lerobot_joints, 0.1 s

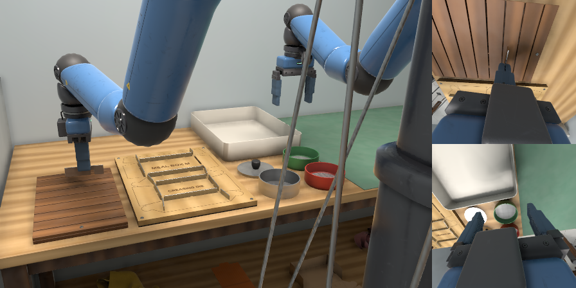R joints 0 32 80 0 -113 1, 612 -211 152, 0 0 -100, 0 -100 0, 94. L joints 19 22 80 0 -101 66, 542 375 53, 0 0 -100, 100 -9 0, 1. Torso joints 704. Base. Camera -406 377 446, 88 -31 -35, -33 -94 1
{"right_j1.pos": -0.4, "right_j2.pos": 32.3, "right_j3.pos": 80.5, "right_j4.pos": 0.0, "right_j5.pos": -112.8, "right_j6.pos": 0.5, "right_grip.pos": 100, "left_j1.pos": 19.0, "left_j2.pos": 21.8, "left_j3.pos": 79.6, "left_j4.pos": 0.1, "left_j5.pos": -101.2, "left_j6.pos": 66.0, "left_grip.pos": 1, "t1.pos": 704.1, "forward.pos": 0.0, "left.pos": 0.0, "turn_left.pos": 0.0}

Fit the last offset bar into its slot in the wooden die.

{"right_j1.pos": -0.4, "right_j2.pos": 32.3, "right_j3.pos": 80.5, "right_j4.pos": 0.1, "right_j5.pos": -112.8, "right_j6.pos": 0.5, "right_grip.pos": 100, "left_j1.pos": 13.0, "left_j2.pos": 20.9, "left_j3.pos": 80.9, "left_j4.pos": 0.1, "left_j5.pos": -101.6, "left_j6.pos": 57.9, "left_grip.pos": 0, "t1.pos": 704.1, "forward.pos": -0.2, "left.pos": -0.1, "turn_left.pos": 0.0}
